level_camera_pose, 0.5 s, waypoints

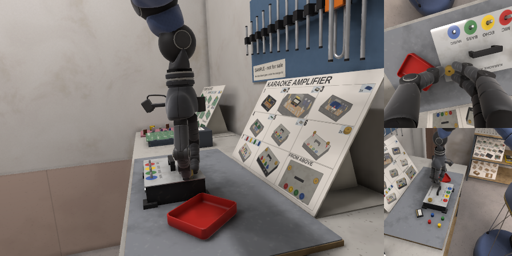R -24 167 506, 0 100 0, 10 0 99, 13, tips 0 -18 177, 15 17 178, -15 18 178. Base. Camera 252, -1 16 99, 100 7 0
R494542377500600500510500599013t500500500i500500500m500500500 B500500500

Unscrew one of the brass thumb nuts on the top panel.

R495542377500600500426500567000t500509497i500494498m500494498
